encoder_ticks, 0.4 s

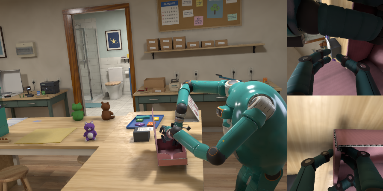R joints 90 55 -89 115 70 -64 -10, 447 -107 40, 25 10 -96, -10 99 8, 3, tips 0 -10 143, 12 11 143, -12 9 144. L joints 54 27 -45 93 69 -34 -33, 521 -118 104, 34 -87 -35, 10 40 -91, 12, tips 0 11 143, 12 -18 146, -12 -18 146. Torso joints 478. Base. Camera 523 1587 732, 6 -98 -21, -100 -4 -8
3070,2678,1039,3360,2847,1316,1930,3,0,-10,143,12,11,143,-12,9,144,2658,2355,1533,3104,2829,1658,1675,12,0,11,143,12,-18,146,-12,-18,146,478,0,0,2048

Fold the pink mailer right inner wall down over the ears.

3087,2654,1032,3348,2850,1280,1937,0,0,9,134,12,-4,136,-12,-11,133,2654,2350,1526,3086,2840,1661,1657,55,0,54,148,12,-19,147,-12,-18,147,476,0,0,2048
